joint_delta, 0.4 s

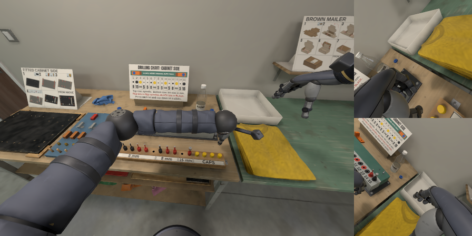R joints 1 113 13 108 108 -59 13, 479 -400 337, 0 0 -100, 98 17 0, 96, tips 15 -12 123, 21 106 124, 4 106 125, -13 107 122, -28 104 102. L joints 83 -7 -89 85 49 -76 69, 486 -209 133, 0 0 -100, -89 46 0, 28, tips 15 -25 124, 21 -68 125, 4 -68 125, -13 -69 122, -27 -71 110. Torso joints 660. Base. Camera 134 -1 579, 75 0 -66, -1 -100 0

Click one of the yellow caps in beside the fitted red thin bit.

R501499499501498501501500t500500500 L409482458505405507543501t500500500i501500500l500500500
